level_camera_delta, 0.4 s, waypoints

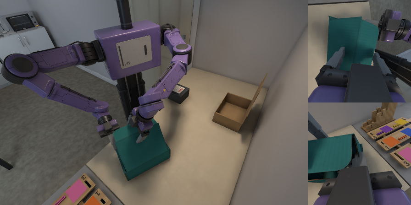R -208 591 351, 45 41 -79, -87 -2 -50, 2. L -115 524 389, -41 90 11, -45 -31 84, 88. Base. Camera 725, -4 68 74, 100 6 0

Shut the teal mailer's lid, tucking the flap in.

R500500501500500499514 L495507502497500498500 B500500500
